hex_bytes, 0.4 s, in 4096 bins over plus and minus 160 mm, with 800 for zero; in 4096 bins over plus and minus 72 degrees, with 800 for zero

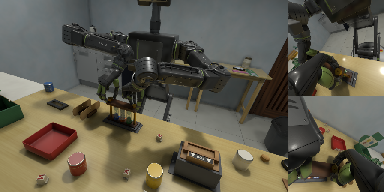R -140 333 579, 0 100 0, -73 0 -69, 32, tips 16 23 124, 24 70 125, 6 70 125, -9 41 66, -22 39 60. L -17 331 527, 0 100 2, 45 2 -89, 31, tips 15 -25 124, 24 -70 125, 7 -71 125, -10 -40 66, -21 -39 59. Base. Camera 466, 3 48 88, 100 -7 0

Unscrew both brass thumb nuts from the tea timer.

7FB7F57F87FB807874B0E7FF80E80880080080B8007FF80A8008008008068008068047FD7F07FD80186CAB98077FC7FA8008008067F37FE800802800809800800800800800800
